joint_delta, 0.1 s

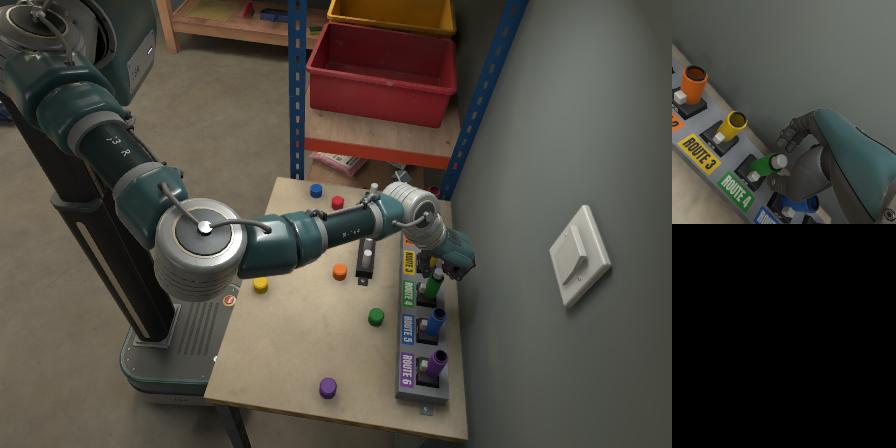R joints 66 43 -81 77 52 -47 35, 680 -207 130, 2 -4 -100, 99 15 1, 35, tips 15 21 125, 24 70 125, 6 72 125, -10 41 58, -22 40 52. Torso joints 816. Base. Camera 442 -678 786, 4 66 -75, 100 2 7

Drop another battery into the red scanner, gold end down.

R509504504516501484505503t500499500i500502500m500502500r500500503l501499506
